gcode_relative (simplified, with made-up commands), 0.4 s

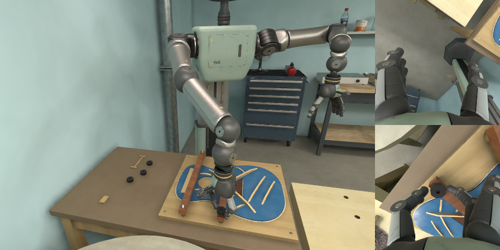R 665 -188 76, 0 -1 -100, -90 -43 0, 38, tips 0 -28 144, 23 98 133, 0 27 146, -23 103 129. L 371 415 275, -1 1 -100, 0 -100 -1, 126, tips 0 76 145, 23 -74 147, 0 -74 147, -23 -74 147. Base. Camera 1226 -391 670, -90 15 -41, 17 98 -3

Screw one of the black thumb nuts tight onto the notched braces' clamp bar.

T1 G91 G1 X-1.5 Y0.6 Z-0.2 A0.6 B-0.1 C-0.4 S29.9
T1 M100 (thumb) 0.0 3.3 0.1
T1 M100 (middle) 0.0 -3.6 0.1
